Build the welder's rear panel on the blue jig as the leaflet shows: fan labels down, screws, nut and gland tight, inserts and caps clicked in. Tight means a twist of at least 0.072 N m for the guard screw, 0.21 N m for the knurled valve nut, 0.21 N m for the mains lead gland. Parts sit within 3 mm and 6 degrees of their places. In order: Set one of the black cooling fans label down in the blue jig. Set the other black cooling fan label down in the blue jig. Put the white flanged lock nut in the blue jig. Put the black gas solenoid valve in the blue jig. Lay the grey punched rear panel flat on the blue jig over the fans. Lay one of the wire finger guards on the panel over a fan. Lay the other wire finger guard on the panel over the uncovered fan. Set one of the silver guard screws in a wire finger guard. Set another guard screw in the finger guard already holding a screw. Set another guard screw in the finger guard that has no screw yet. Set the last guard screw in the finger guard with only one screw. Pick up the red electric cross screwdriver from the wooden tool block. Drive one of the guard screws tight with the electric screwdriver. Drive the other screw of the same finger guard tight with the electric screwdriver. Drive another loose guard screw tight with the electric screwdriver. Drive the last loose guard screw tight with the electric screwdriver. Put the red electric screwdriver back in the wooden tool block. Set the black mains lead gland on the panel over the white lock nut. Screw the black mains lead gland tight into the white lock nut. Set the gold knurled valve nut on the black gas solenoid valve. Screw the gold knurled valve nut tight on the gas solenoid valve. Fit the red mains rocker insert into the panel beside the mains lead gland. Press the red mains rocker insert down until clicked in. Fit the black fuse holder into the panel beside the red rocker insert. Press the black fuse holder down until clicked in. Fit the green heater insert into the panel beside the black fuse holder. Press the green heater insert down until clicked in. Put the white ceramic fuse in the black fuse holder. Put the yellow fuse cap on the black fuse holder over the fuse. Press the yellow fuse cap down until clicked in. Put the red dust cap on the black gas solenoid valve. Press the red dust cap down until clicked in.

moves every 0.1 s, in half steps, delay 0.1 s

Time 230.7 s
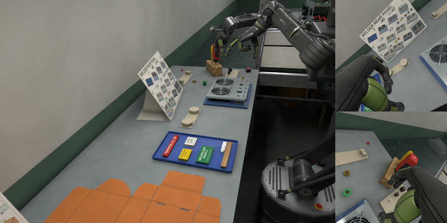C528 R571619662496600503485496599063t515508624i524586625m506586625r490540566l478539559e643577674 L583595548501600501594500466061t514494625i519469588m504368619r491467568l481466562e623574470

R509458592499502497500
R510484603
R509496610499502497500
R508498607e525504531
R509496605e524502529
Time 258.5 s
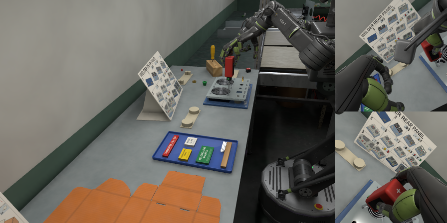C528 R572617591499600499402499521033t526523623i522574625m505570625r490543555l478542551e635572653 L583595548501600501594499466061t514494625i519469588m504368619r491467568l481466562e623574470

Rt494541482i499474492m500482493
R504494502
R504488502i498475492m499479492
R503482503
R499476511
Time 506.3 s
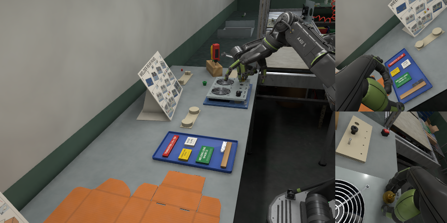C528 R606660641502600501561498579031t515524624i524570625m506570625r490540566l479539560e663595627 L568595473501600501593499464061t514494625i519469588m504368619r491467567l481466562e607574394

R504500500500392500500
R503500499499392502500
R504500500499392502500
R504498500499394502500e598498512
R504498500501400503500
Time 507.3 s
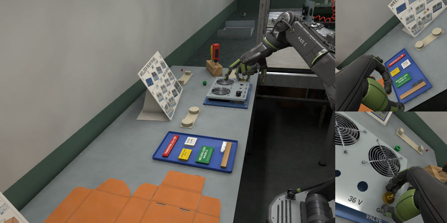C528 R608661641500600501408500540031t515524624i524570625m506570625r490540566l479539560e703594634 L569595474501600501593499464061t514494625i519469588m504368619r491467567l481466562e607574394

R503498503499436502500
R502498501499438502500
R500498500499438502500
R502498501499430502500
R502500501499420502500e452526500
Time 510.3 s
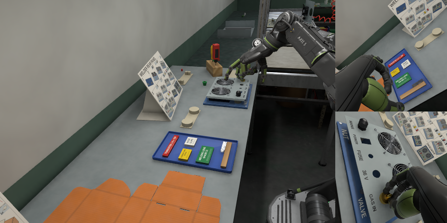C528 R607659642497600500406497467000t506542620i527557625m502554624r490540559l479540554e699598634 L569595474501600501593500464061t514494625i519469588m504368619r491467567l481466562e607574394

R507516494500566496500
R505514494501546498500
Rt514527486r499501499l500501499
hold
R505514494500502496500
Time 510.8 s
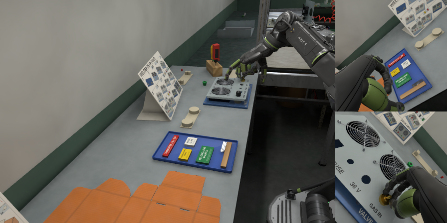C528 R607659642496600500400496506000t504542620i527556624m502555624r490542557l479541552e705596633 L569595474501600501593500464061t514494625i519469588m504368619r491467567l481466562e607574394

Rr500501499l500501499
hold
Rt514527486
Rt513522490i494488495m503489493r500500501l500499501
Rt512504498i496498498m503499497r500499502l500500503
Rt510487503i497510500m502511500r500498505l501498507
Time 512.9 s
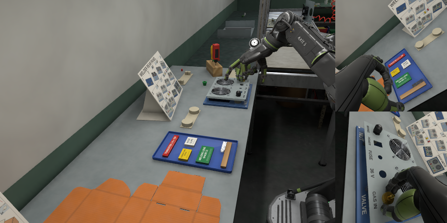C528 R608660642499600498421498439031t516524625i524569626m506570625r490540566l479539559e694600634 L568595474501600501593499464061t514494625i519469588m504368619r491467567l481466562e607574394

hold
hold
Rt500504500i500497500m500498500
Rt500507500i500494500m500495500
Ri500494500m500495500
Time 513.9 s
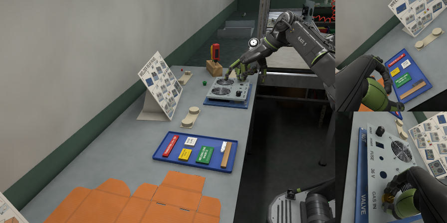C528 R608660641499600498422498438017t515529625i524559626m506563626r490540566l479540559e693600634 L568595474501600501593499464061t514494625i519469588m504368619r491467567l481466562e607574394

Rt502521494i498491497m500493497r500501498l500500499
Rt503534486i497485493m499486493r500500497l500500497
Rt504539481i496481492m499482491r500500497
Rr500500497
R501502503r500500497l501501498
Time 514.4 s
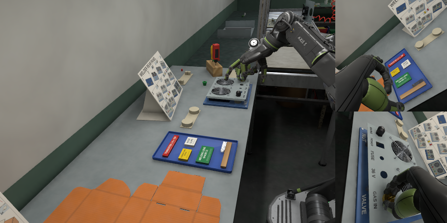C528 R608661641498600498422498438011t515533624i524557625m506562625r490540563l479540556e693600634 L569595474501600501593500464061t514494625i519469588m504368619r491467567l481466562e607574394

R499504502501528498500t505537481i497481491r500500497l501501498
R499504502503564499500m500481490r500500497l501501498
R502502501503580499500t505538481i496482492m499480491r500501497l500500498
R499502502500574500500t505537481i493486494l500500498
R495506502500570500500t506531484i495493497m498476489r500501498l500500498
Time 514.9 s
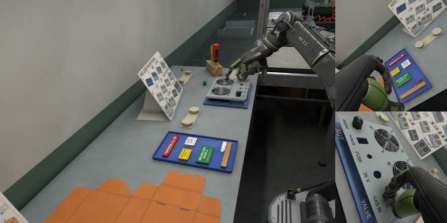C528 R609660641499600499403499476001t513541622i524546621m506567627r490541558l479541553e701598634 L569594473501600501593500464061t514494625i519469588m504368619r491467567l481466562e607574394

R491510505502554501500
R491510509501528503500t511529485i499493496r499501499l500501499
hold
hold
Rt510532483i499499499m493477489r500501499l500501499
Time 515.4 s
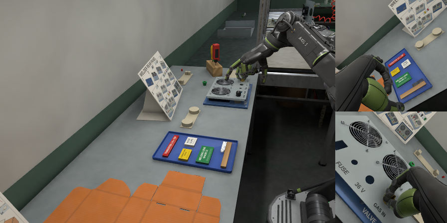C528 R608659641498600500400498506000t509539622i521541619m512565626r490542557l479541552e706597633 L569595473501600501593500464061t514494625i519469588m504368619r491467567l481466562e607574394

R498510505t510528486i499502501m493480491r500501500
R498506504t508511495i502511504m494489495r500500503l500499501
R500502504t507490501i503525506m496501498r500498508l500499504
R501500503t506482502i504527505m498507499r500499506l501498505
R503498499500496500500t505481503i503524504m499508500l500499503
R501498498500486500500t501487502i501523503m499507501r500500502l500499502
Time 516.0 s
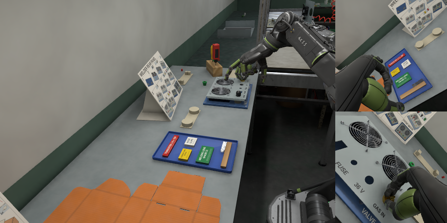C528 R608659641498600500400498506014t514532623i523556622m507567625r490541562l478541555e706597633 L568595474501600501593499464061t514494625i519469588m504368619r491467567l481466562e607574394

R499496502500476500500t500496500i499510500m499502500r500500502l500500502
R500494500500468500500t500501500i499500500
R502494501500464500500m500499500r500500502l500500502
R502494501500462500500i500497500r500499501
R501494503499462502500r500499501
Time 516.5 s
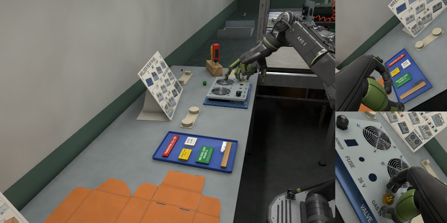C528 R608659641499600500401499483037t515521625i524574625m506573625r490541565l478540558e704597633 L568595474501600500593499464061t514494625i519469588m504368619r491467567l481466562e607574394

R501494503499462502500i500499500l501500501e477498503
R502496501500462500500
R499494502502462501500l501499501
R500496500502466501500
R502496501500472500500
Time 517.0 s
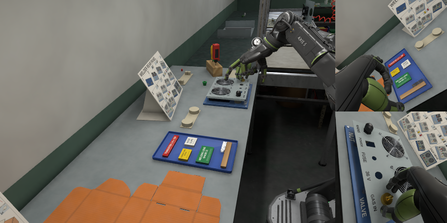C528 R608658642498600499413498450036t515521625i524572625m506572625r490540566l479540559e697598634 L569595474501600500593499464061t514494625i519469588m504368619r491467567l481466562e607574394

R502498501500482500500
hold
hold
hold
hold
R501504498t500501500i500499500m500499500
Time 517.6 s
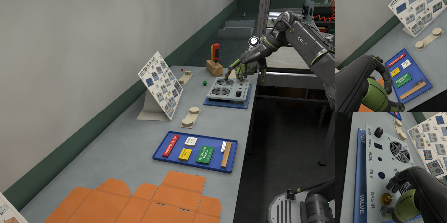C528 R608658642498600498421497438036t515521625i524572625m506572625r490540566l479539560e694599634 L569595474501600500593499464061t514494625i519469588m504368619r491467567l481466562e607574394

R498512499
R498512499498498499500
R501508498
R502504496500500500500
hold
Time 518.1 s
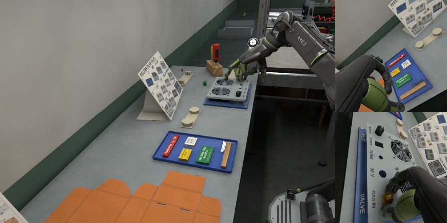C528 R607660642498600498422497438034t516522625i524571625m506571625r490540566l479539560e692600634 L568595474501600500593499464061t514494625i519469588m504368619r491467567l481466562e607574394

R503502499
hold
hold
hold
R501500498t500506500i500495500m500495500
R501498498
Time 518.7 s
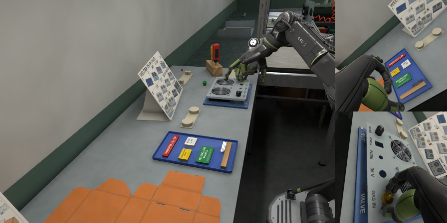C528 R607660642499600498422498438034t515522625i524571625m506571625r490540566l479539560e692600634 L568595474501600501593499464061t514494625i519469588m504368619r491467567l481466562e607574394

Rt500506500i500495500m500495500
Rt500506500i500495500m500495500
Rt500505500i500495500m500495500
Rt500505500i500494500m500495500
Rt500500499i500494500m500494500
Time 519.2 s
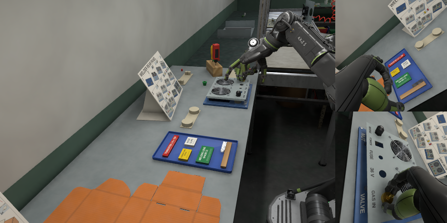C528 R607660642499600498422498438019t515530625i524564626m506564626r490540566l479539560e692600634 L569595474501600500593499464061t514494625i519469588m504368619r491467567l481466562e607574394

Rt500505498i500498499m500498499
Rt500511497i499496498m500496498r500500498l500501498
Rt501515496i499496498m500495497r500500497l500500497
R503498497i499495499r500500497l501500497
Rr500500497l501500497
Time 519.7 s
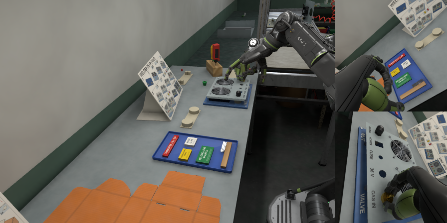C528 R607660642498600498422497438015t514531624i524561625m507562625r490540564l479539558e692600634 L568595474501600500593499464061t514494625i519469588m504368619r491467567l481466562e607574394

R503498497i499494498r500500497
Rr500500497l500500498
Rt503513497r500500497l500500498
hold
Ri499493498m499493497r500501497l500501498
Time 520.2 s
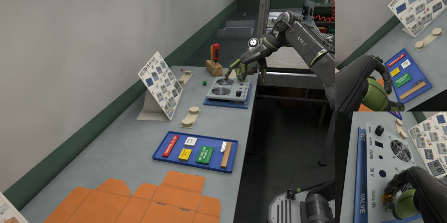C528 R607660642498600498422497438014t514532624i524561625m507562625r490540560l479539554e693600634 L568595474501600500593499464061t514494625i519469588m504368619r491467567l481466562e607574394

Rt504519494i498490497m499490496
Rt505521492i498489496m499488495
R503500497t505522492r500501499l500501499
Rt506522492
R503502497r500501499l500501499
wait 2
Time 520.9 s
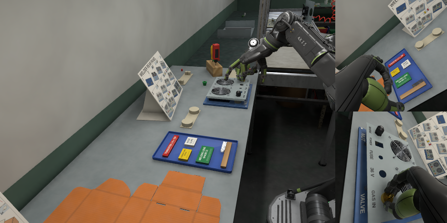C528 R607660642498600498422497438012t513533624i524560625m506561625r490542557l479541552e693600634 L568595474501600500593499464061t514494625i519469588m504368619r491467567l481466562e607574394

Rt507521493r500501499
Rt504521493i498490497m500490496
hold
R504500495501508498500
R505500494501518498500t506519493i498489496
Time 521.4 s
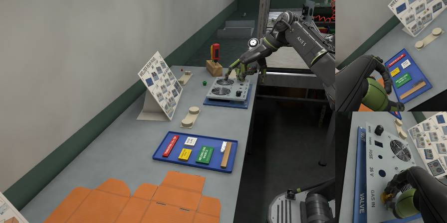C528 R607661642498600498421497438010t512535624i524561625m506560625r490543555l479541551e693600634 L568595474501600500593499464061t514494625i519469588m504368619r491467567l481466562e607574394

R505500494500526500500
R504500495498528499500t508520493
R504500495499520497500
R504500495501510498500
Rt512520493m499489495
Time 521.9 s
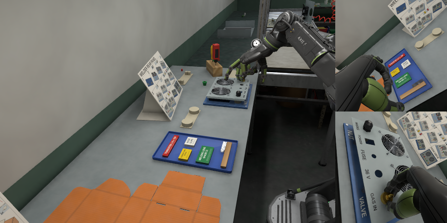C528 R607661642498600498411497454011t508535623i525561625m506561625r490543555l479541551e697599634 L569595474501600500593500464061t514494625i519469588m504368619r491467567l481466562e607574394

hold
Rt514521493i497488496
R504500495500508500500
R504500495500518500500
R504500495498526499500t513520493i496487496
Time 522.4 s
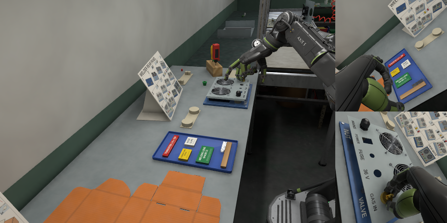C528 R607661643497600499409497459009t510536623i525561625m505559624r490543555l478541551e698599634 L568595474501600500593499464061t514494625i519469588m504368619r491467567l481466562e607574394

R503500493499528497500t506519493i497489496
R503500493501522498500
Rt507520493i497488496
Rt509519493
Rt510519493
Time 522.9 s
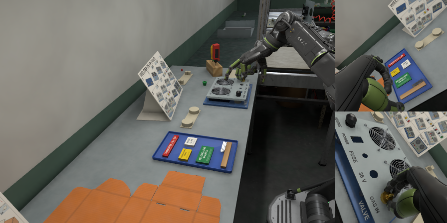C528 R608661643498600499403498475009t508536623i525562626m505559624r490543555l479541551e702598634 L569595474501600500593499464061t514494625i519469588m504368619r491467567l481466562e607574394

Rt511519493
R501500494498508499500
R502500495498520499500
R502500495500526500500
R502500495500528500500t514521493i496485495
R503500493500522500500
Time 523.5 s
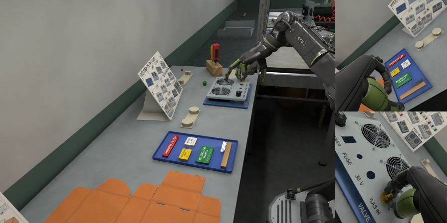C528 R607661643497600500401497489008t507537623i524562626m506558624r490543555l479541551e703598633 L568595474501600500593499464061t514494625i519469588m504368619r491467567l481466562e607574394

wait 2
Rt510518494i498486495
R502500490t510514495i498488496m500494497r500500501
R504498491t509502499i499496498m500502499r500500503l501499503
Rt509489502i499505499m501510501r500498508l501497505
R502496492t509486502i499506499m501511501r500498506l500499505
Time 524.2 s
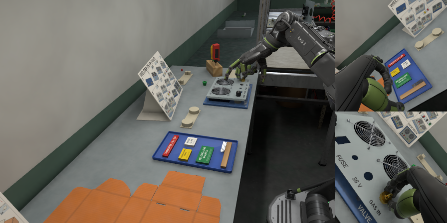C528 R608661643497600500400497496010t506537622i525564626m506560624r490543557l479541552e705597633 L568595474501600500593499464061t514494625i519469588m504368619r491467567l481466562e607574394

Rt511485502i499506499m501510501l500499503
Rm500504500r500500502l500500502
Rt501498500i500501500r500500502l500500502
Rl500500502
Rt498502500r500500502l500500502
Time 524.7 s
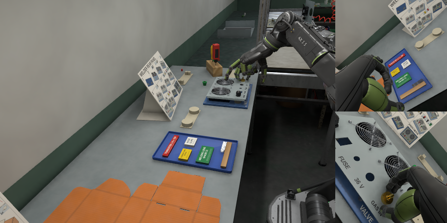C528 R608660642498600500400498496035t517521624i524571625m506571625r490541564l479539558e705597633 L569595473501600501593500464061t514494625i519469588m504368619r491467567l481466562e607574394

hold
Rr500499501
hold
hold
R501496498
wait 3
R502500496
hold
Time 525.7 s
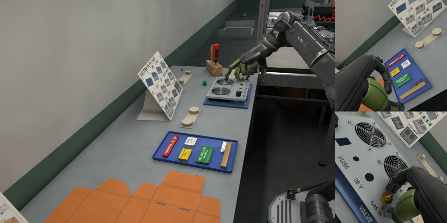C528 R608660642497600500400497496033t515523624i524571625m506571625r490540566l479539560e705597633 L568595474501600500593499464061t514494625i519469588m504368619r491467567l481466562e607574394

R501502498
R501502498
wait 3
Rt500504500i500495500m500495500
hold
R503500499500500500500i500495500m500495500
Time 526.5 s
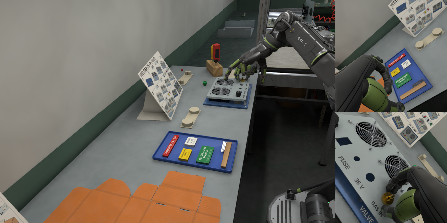C528 R607661642498600500400498496029t515524624i524568625m506569625r490540566l479539560e704597633 L568595474501600501593499464061t514494625i519469588m504368619r491467567l481466562e607574394

Rt500504500i500495500m500495500
Ri500495500m500495500
Rt500503500i500495500m500495500
Rt500504500i499499500m500495500
Rt500504500m500495500
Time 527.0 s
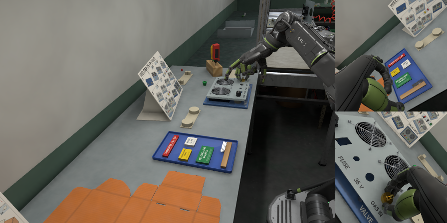C528 R607661642498600500400498496019t515528624i524562626m506562625r490540566l479539560e704597633 L568595474501600500593499464061t514494625i519469588m504368619r491467567l481466562e607574394

Rt500504500m500499500
Rt500501500i500497500m500498499
Rt501505499i500495499m500496498l500500499
R502502496t501510497i499493498m500493497r500500497l500500497
Rt502512497i499493498m500492497l501500497
Rr500500497
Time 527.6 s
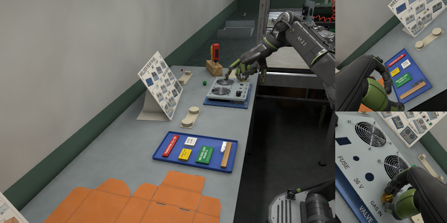C528 R607661642498600500400498496015t515531624i524561625m506560626r490540565l479539559e704597633 L568595474501600500593499464061t514494625i519469588m504368619r491467567l481466562e607574394

Rr500500497l501501498
Ri499494498l500500498
Rr500500497l500500498
Rr500500497l500500498
Ri499493498l500501498
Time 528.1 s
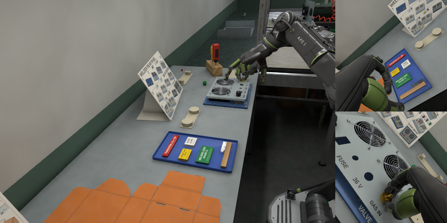C528 R607661643497600500400497496013t514532624i524561625m506559625r491540560l479539555e705597633 L569595474501600500593499464061t514494625i519469588m504368619r491467567l481466562e607574394

Rt502511497r499501498l500501498
hold
Rt503519494i499490497m499490496r500502499l500501499
R502502495t505530487i498484494m499484492r500502500
R502504496t506535483i497481492m499481490r500502499l500501499
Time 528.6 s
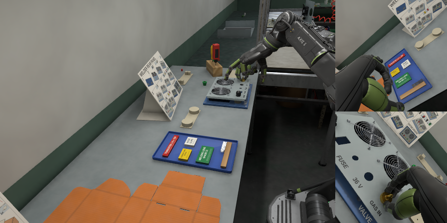C528 R607661643497600500400497496012t514532624i524560625m506559625r490541557l479541552e705597633 L569595474501600500593499464061t514494625i519469588m504368619r491467567l481466562e607574394

Rt506535483
R502504496
Rt508534483i495481492m500482490
Rm501488494r500500499
Rt509526487m500488493
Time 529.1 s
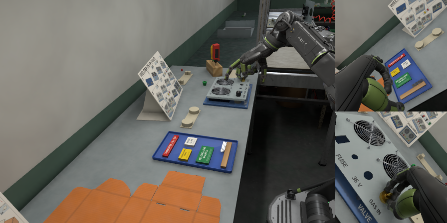C528 R608661643497600500400497496000t509542620i526561626m505551623r490543556l478542551e705597633 L569594474501600500593500464061t514494625i519469588m504368619r491467567l481466562e607574394

Ri496478491m497487493
Rt510520490
Rt510518491i497482493
R512500488t508510495i496489495m498490494r500500502l500500501
R511496494t506488504i499504499m498504498r500499505l500498504
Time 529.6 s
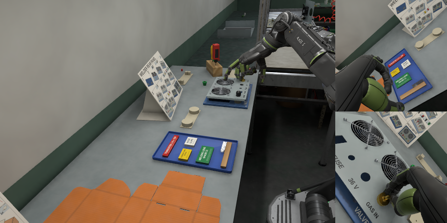C528 R606661644497600500400497496000t510552617i525554624m508554625r490543556l478542551e704598634 L568595474501600500593499464061t514494625i519469588m504368619r491467567l481466562e607574394

R510494498t505470507i501517501m500516500r500496506l501498507
R508492502t504465508i501518501m500517500r500498507l500499503
Rt506461508i500516501l500500502
Rt505467504i500506500r500501503l500500502
Rt502489501i500501500r500500502l500499503
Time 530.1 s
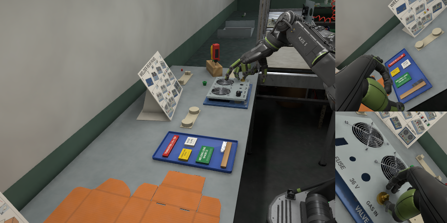C528 R608660644498600500400498496033t514524624i524574625m507572625r490540564l478540557e704597633 L569594473501600501593500464061t514494625i519469588m504368619r491467567l481466562e607574394

Rt499503500
Rt498509500
R501494498
hold
hold
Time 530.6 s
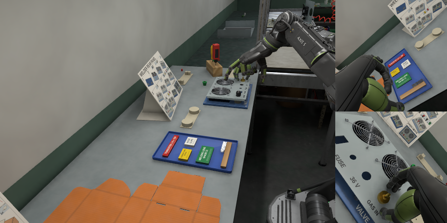C528 R607660644498600500400498496041t515518625i524575625m506574625r490540566l478539559e704598633 L568595474501600500593499464061t514494625i519469588m504368619r491467567l481466562e607574394

R503498493t500503500i500498500m500499500
R504498486t501511498i499494499m500495499r500500498l501500499
R506498483t500506499i500497500m500497500r500501500l501500500
R505498485t500499500i500501500m500500501r500500501
R505498489t499495501m500502501r500500501
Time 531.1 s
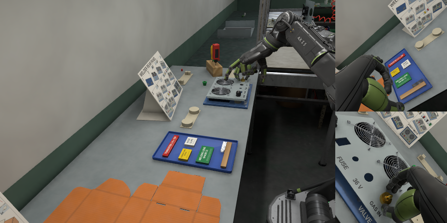C528 R607660642498600500400498496029t516526624i523570625m506571625r490540565l479539559e705597633 L568595474501600500593499464061t514494625i519469588m504368619r491467567l481466562e607574394

hold
Rt500498500
hold
Rt500501500m500499500
R501498498t501509499i500497500m500496499r500500499
R500500500t500502500m500498500r499500500
Rt501511498i499494499m500494498r500500499l500500499
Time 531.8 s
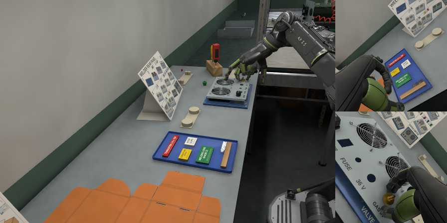C528 R608660641498600500400498496034t515523624i524573625m506571625r490540566l479539559e705597633 L568595474501600500593499464061t514494625i519469588m504368619r491467567l481466562e607574394

R503500499t500497500i500499500m500501500r500500501l500500501
R503500499l500500501
Rt499494501m500503501
Rt499498501
R501498498l500500499
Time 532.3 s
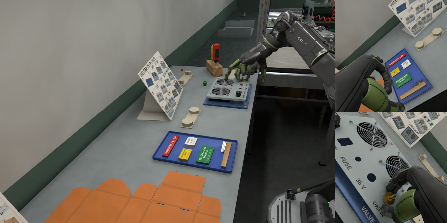C528 R608661641498600500400498496032t515523624i524570625m506570625r490540567l479539560e705597633 L569595474501600500593499464061t514494625i519469588m504368619r491467567l481466562e607574394

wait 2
Rt500503500i500498500m500498500
Rt500506500i500495500m500495500
Rm500495500
Rt500506500i500495500m500495500
Rt500505500i500495500m500495500
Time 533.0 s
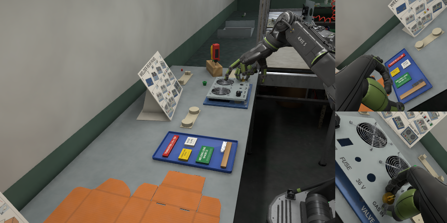C528 R608661641498600500400498496024t515528625i524566625m506567625r490540567l478539559e705597633 L568595474501600500593499464061t514494625i519469588m504368619r491467567l481466562e607574394

Rt500505500i500495500m500495500
Rt500506500i500495500m500494500
Rt500501500i500495500m500499500
Ri500494500m500500499
Rt500506498i500499499m500496498r500500499
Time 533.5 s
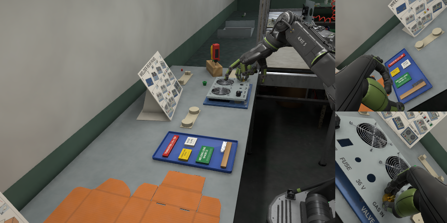C528 R608660641498600500400498496014t515531625i524560626m506563626r490540567l478539559e705597633 L568595474501600500593499464061t514494625i519469588m504368619r491467567l481466562e607574394

Rt501511497i499497498m500493498r500500498l501500499
Rt501514496i499497498m500492498r500500497l501500497
Rr500500497
Rt500513496i499496499m499491497r500500497l501500497
Rt500513496r500500497l500500498
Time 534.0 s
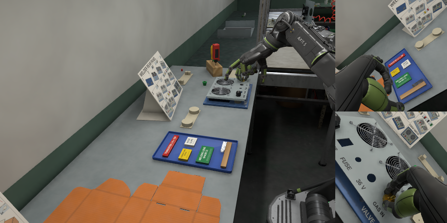C528 R608661641498600500400498496012t516533625i524558625m507563626r490540564l479539557e705597633 L568595474501600501593499464061t514494625i519469588m504368619r491467567l481466562e607574394

Rr500500497l500500498
Rr500500497l500500498
Rr500500497l500501498
hold
Rt500514496r500501498l500501498
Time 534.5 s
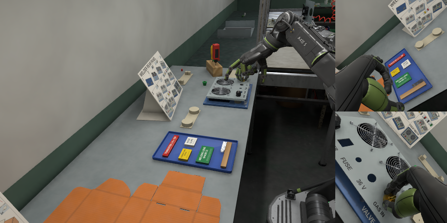C528 R608661641498600500400498496011t516534624i524557625m506563627r490540559l479539553e705597633 L569595473501600501593500464061t514494625i519469588m504368619r491467567l481466562e607574394

Rt501521492i498493497m500487494l500501499
R500502500t502526489i498491496m500484492
Rr499501499l500501499
Rm499484493
Rr500501499l500501499
